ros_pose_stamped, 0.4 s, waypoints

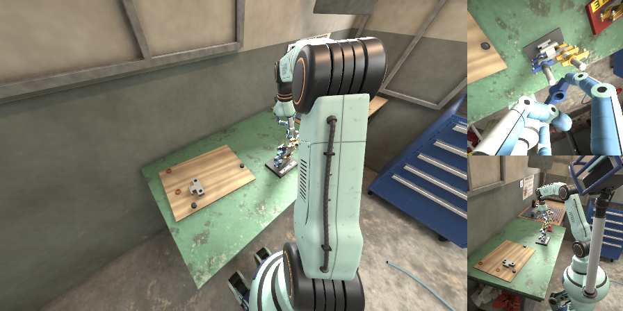R 351 -371 271, -18 -11 -98, -81 -55 21, 65, tips 0 28 102, 41 20 147, -42 22 147. Base. Head -37 47. Camera 38 162 709, 55 -42 -73, -61 -80 0
pose: {position: {x: 0.3509, y: -0.3709, z: 0.2710}, orientation: {x: 0.880, y: -0.464, z: -0.052, w: 0.091}}
gripper: {position: 0.0648}
thumb: {thumb_x: 0.0000, thumb_y: 0.0282, thumb_z: 0.1021}
index: {index_x: 0.0412, index_y: 0.0202, index_z: 0.1472}
middle: {middle_x: -0.0420, middle_y: 0.0215, middle_z: 0.1474}
base: {forward: 0.0000, left: 0.0000, turn_left: 0.000}
head: {pan: -0.652, tilt: 0.815}

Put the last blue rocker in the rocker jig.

pose: {position: {x: 0.3507, y: -0.3708, z: 0.2431}, orientation: {x: 0.875, y: -0.470, z: -0.059, w: 0.098}}
gripper: {position: 0.0500}
thumb: {thumb_x: 0.0000, thumb_y: 0.0282, thumb_z: 0.1017}
index: {index_x: 0.0293, index_y: 0.0180, index_z: 0.1459}
middle: {middle_x: -0.0301, middle_y: 0.0193, middle_z: 0.1463}
